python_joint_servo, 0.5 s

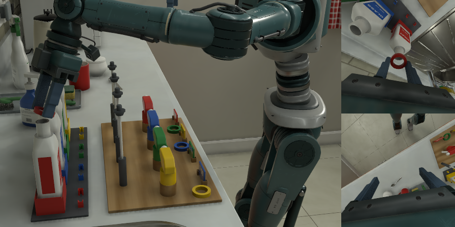R joints 121 50 -95 115 -64 98 -114, 370 -190 317, 0 0 -100, 0 100 0, 110. L joints 96 69 -89 78 -108 83 -126, 534 547 229, 29 28 -92, -71 70 0, 41. Torso joints 492. Base. Camera 166 1354 569, 13 -91 -38, -99 -14 0
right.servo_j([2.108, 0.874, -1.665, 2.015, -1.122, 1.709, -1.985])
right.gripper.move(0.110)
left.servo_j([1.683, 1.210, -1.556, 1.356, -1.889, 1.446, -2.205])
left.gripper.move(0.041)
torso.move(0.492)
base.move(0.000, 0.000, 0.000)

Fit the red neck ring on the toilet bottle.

left.servo_j([1.663, 1.210, -1.561, 1.354, -1.892, 1.423, -2.200])
left.gripper.move(0.031)
